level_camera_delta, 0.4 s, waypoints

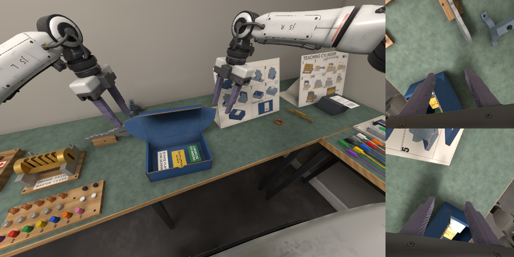R 118 309 439, -11 99 -5, 59 3 -80, 63. L -265 310 371, 14 99 3, 3 -4 100, 63. Base. Head -15 45. Camera 1343, 0 71 71, 100 0 0

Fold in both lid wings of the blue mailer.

R472501517500515501500 L500500500500500500500 B500500500
